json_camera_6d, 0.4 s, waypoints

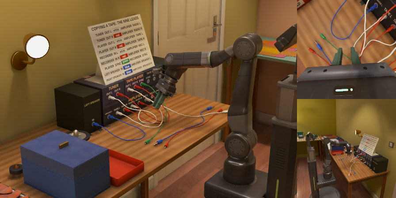R 36 31 2211, -47 87 14, -36 -33 87, 23. Base. Camera 1738, -1 -94 -35
{"arm": {"position": [0.036, 0.031, 2.211], "rotation": [-0.806, -0.362, -0.468, -0.358, -0.331, 0.873], "gripper": 0.023}, "base": [0.000, 0.000, 0.000]}

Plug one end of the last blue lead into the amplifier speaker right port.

{"arm": {"position": [0.060, 0.134, 2.121], "rotation": [-0.571, -0.235, -0.787, -0.754, -0.228, 0.616], "gripper": 0.023}, "base": [0.000, 0.000, 0.000]}
